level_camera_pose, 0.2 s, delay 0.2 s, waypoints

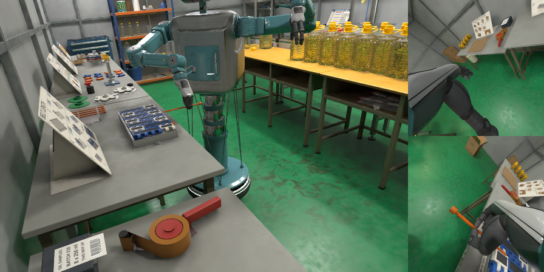R -114 444 1238, -11 98 15, 36 18 -92, 0, tips 18 36 106, 19 53 108, 7 44 68. L 374 176 1232, 0 100 0, 10 0 99, 96, tips 15 26 116, 21 -120 116, 4 -119 117. Base. Camera 1365, -3 43 90, 100 8 0
R472611559489598515536518408000t500500500i500500500m500500500 L594544558500600500510500599096t500500500i500500500m500500500 B500500500

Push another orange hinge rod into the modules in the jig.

R480620557489598514536517408000t500503499i500500499m500500501 L594544558500600500511500599096 B500499500
